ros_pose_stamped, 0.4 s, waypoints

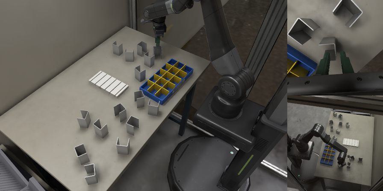R 584 -177 103, 0 0 -100, 67 -74 0, 24. Base. Camera -22 839 960, 38 -54 -75, -82 -57 0
pose: {position: {x: 0.5836, y: -0.1773, z: 0.1034}, orientation: {x: -0.934, y: -0.357, z: -0.002, w: 0.001}}
gripper: {position: 0.0238}
base: {forward: 0.0000, left: 0.0000, turn_left: 0.000}

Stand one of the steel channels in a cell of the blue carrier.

pose: {position: {x: 0.5847, y: -0.1776, z: 0.0630}, orientation: {x: -0.934, y: -0.357, z: 0.003, w: 0.000}}
base: {forward: -0.0001, left: -0.0001, turn_left: 0.000}
